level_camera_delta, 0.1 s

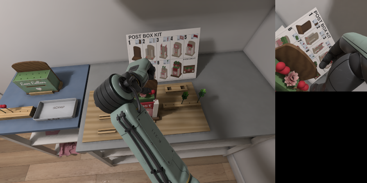R 18 428 342, 44 87 22, -2 -24 97, 25, tips 19 26 149, 20 87 150, 8 53 89, -13 48 80. Base. Camera 1506, -4 82 58, 100 5 0

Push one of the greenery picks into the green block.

R554508509500499500501t500500500i500500500m500500500r500500499 B500500500
